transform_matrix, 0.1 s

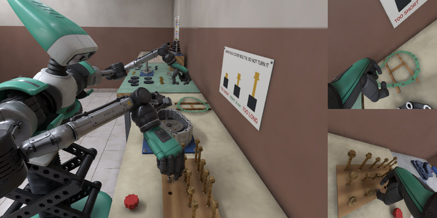R 524 -321 55, 3 -4 -100, 70 -71 5, 10, tips 15 29 124, 15 65 126, 7 44 74, -10 40 66, -22 39 59. L 629 347 120, -1 1 -100, -100 0 1, 12, tips 17 -28 106, 17 -67 107, 6 -44 75, -10 -40 66, -21 -39 60. Base. Camera 485 -762 429, 4 92 -38, 100 -4 1
right matrix: 0.710 0.704 0.030 0.524 0.705 -0.709 -0.039 -0.321 -0.007 0.049 -0.999 0.055; gripper: 0.010; thumb: 0.015 0.029 0.124; index: 0.015 0.065 0.126; middle: 0.007 0.044 0.074; ring: -0.010 0.040 0.066; little: -0.022 0.039 0.059
left matrix: 0.001 -1.000 -0.010 0.629 -1.000 -0.001 0.006 0.347 -0.006 0.010 -1.000 0.120; gripper: 0.012; thumb: 0.017 -0.028 0.106; index: 0.017 -0.067 0.107; middle: 0.006 -0.044 0.075; ring: -0.010 -0.040 0.066; little: -0.021 -0.039 0.060
base: 0.000 0.000 0.000

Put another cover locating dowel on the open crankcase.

right matrix: 0.709 0.705 0.033 0.524 0.705 -0.708 -0.040 -0.320 -0.005 0.051 -0.999 0.050; little: -0.021 0.040 0.059
left matrix: 0.001 -1.000 -0.011 0.630 -1.000 -0.001 0.006 0.347 -0.006 0.011 -1.000 0.120; index: 0.017 -0.066 0.107; middle: 0.006 -0.044 0.074
